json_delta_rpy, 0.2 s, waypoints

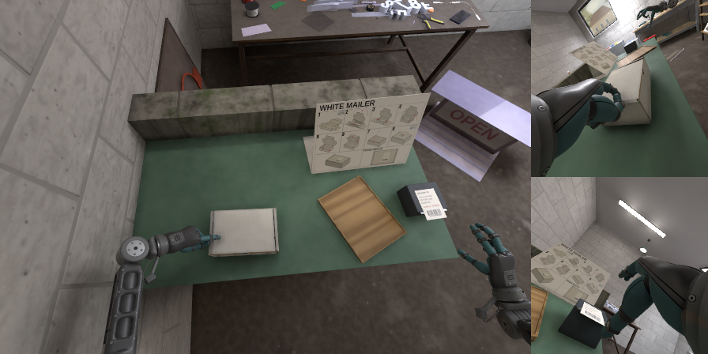R 268 -647 1020, 85 5 -53, 53 3 85, 96, tips 15 -12 123, 24 103 125, 7 106 125, -10 40 66. L 347 207 926, 2 -26 -97, -41 88 -24, 0, tips 33 -78 95, 29 -110 121, 5 -40 64, -10 -38 59. Base. Head -5 66. Camera 219 -5 1741, 41 -4 -91, -9 -100 0

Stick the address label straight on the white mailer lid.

{"right": {"position": {"x": 11.0, "y": 0.0, "z": -23.0}, "grip": 0.76, "thumb": {"thumb_x": 0.0, "thumb_y": 17.8, "thumb_z": 1.8}, "index": {"index_x": 0.1, "index_y": -10.9, "index_z": 0.6}, "middle": {"middle_x": 0.0, "middle_y": -11.8, "middle_z": 0.0}, "ring": {"ring_x": 0.1, "ring_y": -0.2, "ring_z": 0.4}}, "left": {"position": {"x": -0.1, "y": -0.1, "z": -0.6}, "rotation": {"roll": 0.2, "pitch": 0.0, "yaw": 0.0}, "thumb": {"thumb_x": -0.2, "thumb_y": -0.6, "thumb_z": -0.5}, "index": {"index_x": -0.3, "index_y": 1.5, "index_z": 0.6}, "middle": {"middle_x": 0.0, "middle_y": 0.0, "middle_z": -0.1}, "ring": {"ring_x": -0.1, "ring_y": 0.0, "ring_z": 0.4}}, "base": {"forward": 0.0, "left": -0.1, "turn_left": 0.0}}
